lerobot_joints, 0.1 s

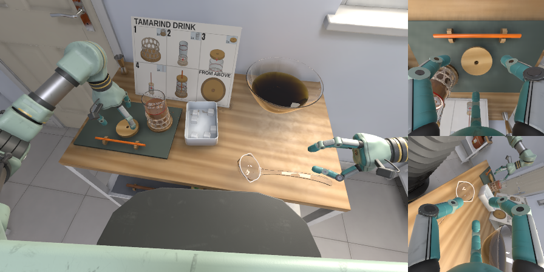R joints 10 76 -29 103 164 -73 -15, 366 -286 160, 8 92 -38, 88 12 46, 55, tips 0 -35 147, 31 18 147, -31 18 147. L joints 52 43 -46 91 109 -129 13, 526 315 92, 2 -1 -100, -39 92 -2, 103, tips 0 59 147, 52 -30 147, -51 -30 147. Torso joints 406. Base. Head 3 56. Camera 97 2 629, 56 3 -83, 5 -100 0
{"right_j1.pos": 10.0, "right_j2.pos": 75.8, "right_j3.pos": -29.3, "right_j4.pos": 102.8, "right_j5.pos": 163.6, "right_j6.pos": -72.5, "right_j7.pos": -14.9, "right_grip.pos": 39, "right_thumb_x.pos": 0.0, "right_thumb_y.pos": -35.2, "right_thumb_z.pos": 146.6, "right_index_x.pos": 30.8, "right_index_y.pos": 17.7, "right_index_z.pos": 146.8, "right_middle_x.pos": -30.8, "right_middle_y.pos": 17.6, "right_middle_z.pos": 146.7, "left_j1.pos": 52.3, "left_j2.pos": 42.9, "left_j3.pos": -46.5, "left_j4.pos": 90.9, "left_j5.pos": 109.0, "left_j6.pos": -129.2, "left_j7.pos": 13.5, "left_grip.pos": 72, "left_thumb_x.pos": 0.0, "left_thumb_y.pos": 59.1, "left_thumb_z.pos": 146.9, "left_index_x.pos": 51.7, "left_index_y.pos": -29.9, "left_index_z.pos": 146.9, "left_middle_x.pos": -51.0, "left_middle_y.pos": -29.9, "left_middle_z.pos": 146.9, "t1.pos": 406.0, "forward.pos": 0.0, "left.pos": 0.0, "turn_left.pos": 0.0, "pan.pos": 2.8, "tilt.pos": 55.7}

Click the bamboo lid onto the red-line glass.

{"right_j1.pos": 9.0, "right_j2.pos": 75.8, "right_j3.pos": -27.6, "right_j4.pos": 103.1, "right_j5.pos": 164.0, "right_j6.pos": -73.3, "right_j7.pos": -14.1, "right_grip.pos": 38, "right_thumb_x.pos": 0.0, "right_thumb_y.pos": -35.7, "right_thumb_z.pos": 146.6, "right_index_x.pos": 30.9, "right_index_y.pos": 17.8, "right_index_z.pos": 146.8, "right_middle_x.pos": -30.9, "right_middle_y.pos": 17.8, "right_middle_z.pos": 146.6, "left_j1.pos": 50.7, "left_j2.pos": 40.6, "left_j3.pos": -46.2, "left_j4.pos": 87.7, "left_j5.pos": 105.3, "left_j6.pos": -128.1, "left_j7.pos": 11.4, "left_grip.pos": 72, "left_thumb_x.pos": 0.0, "left_thumb_y.pos": 59.1, "left_thumb_z.pos": 146.9, "left_index_x.pos": 51.1, "left_index_y.pos": -29.7, "left_index_z.pos": 146.9, "left_middle_x.pos": -51.3, "left_middle_y.pos": -30.1, "left_middle_z.pos": 146.9, "t1.pos": 406.3, "forward.pos": 0.1, "left.pos": -0.1, "turn_left.pos": 0.0, "pan.pos": 2.8, "tilt.pos": 55.7}
